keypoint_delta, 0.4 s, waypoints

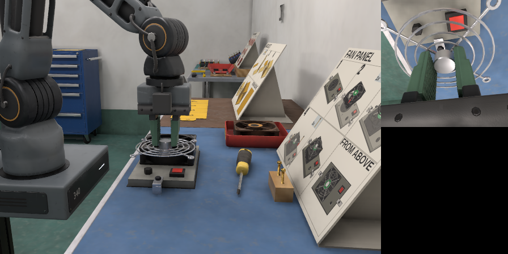R -47 190 653, 0 100 0, 100 0 -7, 25. Base. Camera 288, 0 25 97, 100 -1 0

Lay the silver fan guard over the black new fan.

R499499578507500501492500502 B500500500
